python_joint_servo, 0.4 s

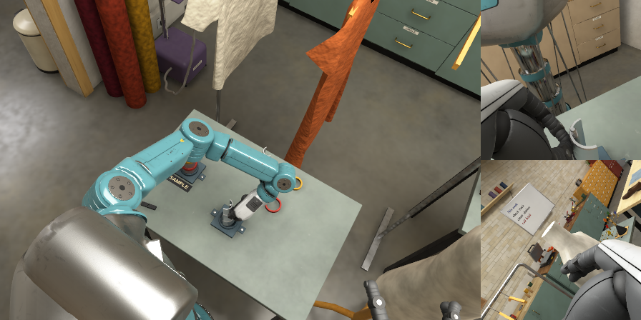R joints 97 44 -39 127 -123 81 -32, 428 -106 744, 46 89 0, 88 -46 -16, 96, tips 15 -12 123, 21 106 124, 4 106 125. L joints 58 42 -77 76 99 -104 -97, 332 293 130, -27 31 -91, 75 67 1, 0, tips 15 -44 118, 17 -54 121, 6 -45 63. Torso joints 470. Base. Camera 149 -106 1247, 20 45 -87, 96 -27 8
right.servo_j([1.689, 0.772, -0.689, 2.225, -2.155, 1.406, -0.555])
right.gripper.move(0.096)
right.move_thumb(0.015, -0.012, 0.123)
right.move_index(0.021, 0.106, 0.124)
right.move_middle(0.004, 0.106, 0.125)
left.servo_j([1.009, 0.735, -1.346, 1.329, 1.731, -1.810, -1.684])
left.gripper.move(0.000)
left.move_thumb(0.015, -0.044, 0.118)
left.move_index(0.017, -0.054, 0.121)
left.move_middle(0.006, -0.045, 0.063)
torso.move(0.470)
base.move(0.000, 0.000, 0.000)

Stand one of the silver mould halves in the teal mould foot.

right.servo_j([1.692, 0.769, -0.691, 2.226, -2.156, 1.410, -0.553])
left.servo_j([1.007, 0.746, -1.347, 1.336, 1.728, -1.814, -1.686])
left.gripper.move(0.003)
left.move_thumb(0.016, -0.032, 0.124)
left.move_index(0.016, -0.062, 0.124)
left.move_middle(0.006, -0.044, 0.067)
base.move(0.000, 0.000, 0.001)
